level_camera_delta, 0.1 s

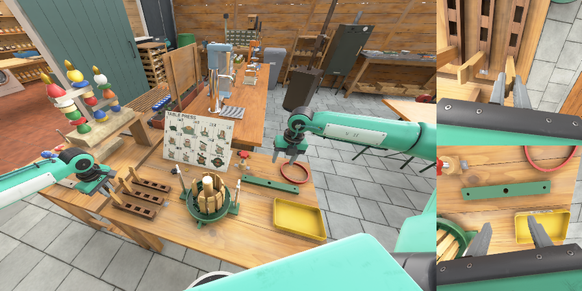R 279 472 423, 0 100 0, 98 0 -18, 60. L -468 568 329, 0 100 1, -28 1 -96, 13. Base. Camera 694, 0 67 74, 100 0 0

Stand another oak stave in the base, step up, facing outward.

R500500500 L515480498500503500493 B500500500
